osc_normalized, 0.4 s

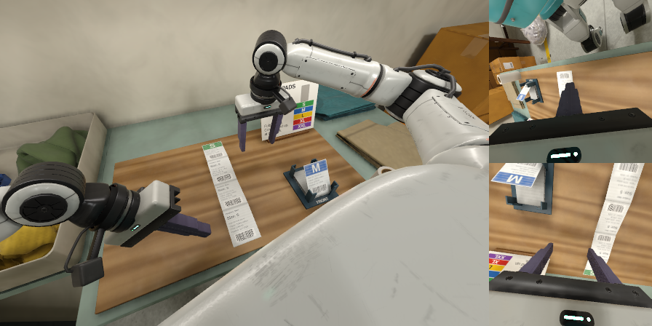R 456 -304 123, 11 -3 -99, 23 97 0, 88. L 308 -50 104, -20 -54 -82, 21 79 -57, 0. Camera 135 -43 502, 55 -36 -76, -55 -83 0

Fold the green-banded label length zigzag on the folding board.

[0.478, 0.285, -0.169, -0.019, -0.055, -0.005, -0.37, -0.319, -0.298, -0.203, -0.124, 0.135, -0.037, 0.99]
